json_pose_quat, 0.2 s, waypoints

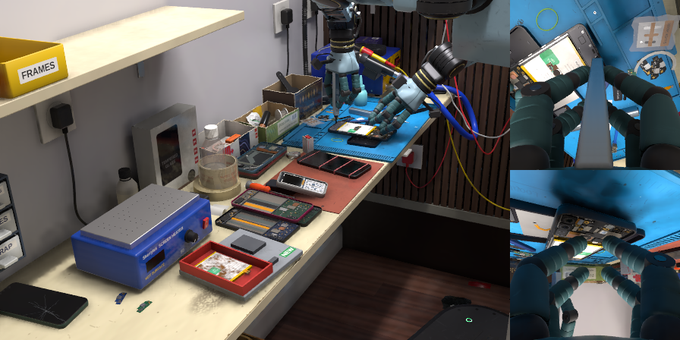R 377 -26 44, 54 47 -70, -65 76 0, 14, tips 19 -15 131, 19 15 131, -19 15 131, -19 -14 131. L 496 -30 77, -2 1 -100, 96 -27 -2, 7, tips 19 13 131, 19 -10 131, -19 -5 130, -19 5 130. Base. Camera -528 1255 645, 66 -62 -42, -70 -71 -5
{"right": {"position": [0.377, -0.026, 0.044], "rotation": [0.361, -0.322, 0.865, 0.135], "gripper": 0.014, "thumb": [0.019, -0.015, 0.131], "index": [0.019, 0.015, 0.131], "middle": [-0.019, 0.015, 0.131], "ring": [-0.019, -0.014, 0.131]}, "left": {"position": [0.496, -0.030, 0.077], "rotation": [0.010, -0.798, -0.603, 0.003], "gripper": 0.007, "thumb": [0.019, 0.013, 0.131], "index": [0.019, -0.010, 0.131], "middle": [-0.019, -0.005, 0.130], "ring": [-0.019, 0.005, 0.130]}, "base": [0.000, 0.000, 0.000]}

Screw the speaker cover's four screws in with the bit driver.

{"right": {"position": [0.378, -0.027, 0.037], "rotation": [0.358, -0.322, 0.866, 0.133], "gripper": 0.017, "thumb": [0.019, -0.016, 0.132], "index": [0.019, 0.017, 0.132], "ring": [-0.019, -0.015, 0.131]}, "left": {"position": [0.488, -0.021, 0.070], "rotation": [0.012, -0.949, -0.315, 0.004], "gripper": 0.000, "thumb": [0.019, -0.002, 0.125], "index": [0.018, 0.016, 0.116], "middle": [-0.019, 0.015, 0.118], "ring": [-0.019, -0.016, 0.118]}}
